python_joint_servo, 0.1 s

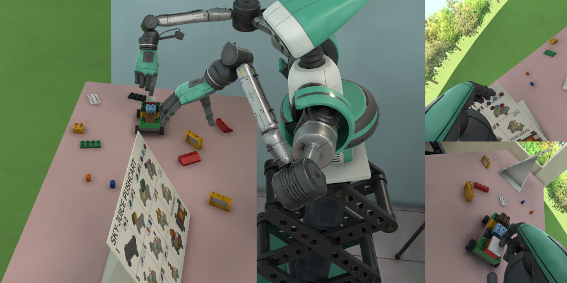R joints 107 55 -97 75 129 -77 -81, 569 -254 84, 0 0 -100, -10 100 0, 29, tips 16 17 107, 16 79 109, 6 43 74, -10 41 66, -22 39 59. L joints 119 81 -59 130 92 -98 48, 416 269 322, 0 0 -100, -100 0 0, 96, tips 15 12 123, 21 -106 124, 4 -106 125, -12 -107 122, -28 -104 102. Torso joints 141. Base. Camera 349 1708 1251, 0 -82 -57, -100 -6 8
right.servo_j([1.870, 0.955, -1.695, 1.314, 2.250, -1.346, -1.413])
right.gripper.move(0.029)
right.move_thumb(0.016, 0.017, 0.107)
right.move_index(0.016, 0.079, 0.109)
right.move_middle(0.006, 0.043, 0.074)
right.move_ring(-0.010, 0.041, 0.066)
right.move_little(-0.022, 0.039, 0.059)
left.servo_j([2.076, 1.421, -1.032, 2.274, 1.612, -1.711, 0.840])
left.gripper.move(0.096)
left.move_thumb(0.015, 0.012, 0.123)
left.move_index(0.021, -0.106, 0.124)
left.move_middle(0.004, -0.106, 0.125)
left.move_ring(-0.012, -0.107, 0.122)
left.move_little(-0.028, -0.104, 0.102)
torso.move(0.141)
base.move(0.000, 0.000, 0.000)

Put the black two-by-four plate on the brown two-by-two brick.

right.servo_j([1.870, 0.955, -1.695, 1.314, 2.249, -1.346, -1.413])
right.gripper.move(0.028)
right.move_index(0.016, 0.077, 0.108)
right.move_ring(-0.010, 0.040, 0.065)
right.move_little(-0.021, 0.040, 0.059)
left.servo_j([2.075, 1.422, -1.033, 2.275, 1.612, -1.710, 0.840])
